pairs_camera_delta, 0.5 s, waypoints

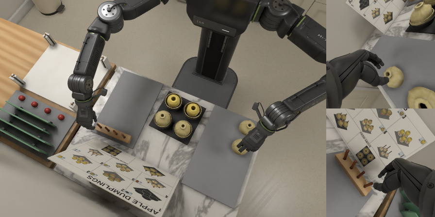R -289 64 967, 5 37 93, -10 93 -36, 9, tips 13 24 104, 13 55 106, 6 36 62, -9 34 55, -18 33 50. L 329 140 931, 5 37 93, 71 -66 22, 33, tips 12 -17 105, 20 -62 106, 5 -62 106, -8 -34 55, -18 -32 50. Base. Camera 1017, -5 -37 -93

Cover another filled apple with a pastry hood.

R: position x=+0 y=+0 z=+0 grip=+1 thumb thumb_x=+0 thumb_y=+0 thumb_z=+0 index index_x=+0 index_y=+0 index_z=+0 middle middle_x=+0 middle_y=+0 middle_z=+0 ring ring_x=+0 ring_y=+0 ring_z=-1 little little_x=+0 little_y=+0 little_z=+0 | L: position x=+0 y=+6 z=+15 rotation rx=+0.0 ry=+0.0 rz=+0.0 grip=+1 thumb thumb_x=+0 thumb_y=+0 thumb_z=+0 index index_x=+0 index_y=+0 index_z=+0 middle middle_x=+0 middle_y=+0 middle_z=+0 ring ring_x=+0 ring_y=+0 ring_z=+0 little little_x=+0 little_y=+0 little_z=-1 | base forward=+0 left=+0 turn_left=+0.0
